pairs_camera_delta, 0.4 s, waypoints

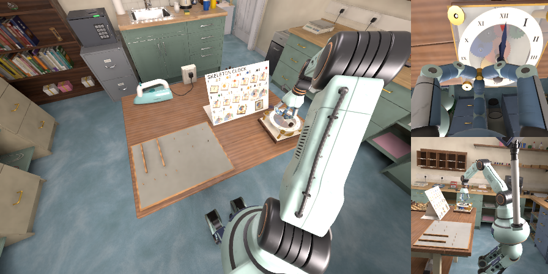R 427 -121 754, 0 58 82, 98 17 -12, 11, tips 0 -13 132, 12 6 132, -12 6 132. Base. Head -24 55. Camera 679, 0 -57 -82

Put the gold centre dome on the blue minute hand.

position x=+39 y=-5 z=+19 rotation rx=+0.1 ry=+0.4 rz=-0.3 grip=-11 thumb thumb_x=+0 thumb_y=+4 thumb_z=-3 index index_x=-7 index_y=-4 index_z=-4 middle middle_x=+7 middle_y=-3 middle_z=-4 | base forward=+0 left=+0 turn_left=+0.0 | head pan=+0.1 tilt=-0.1
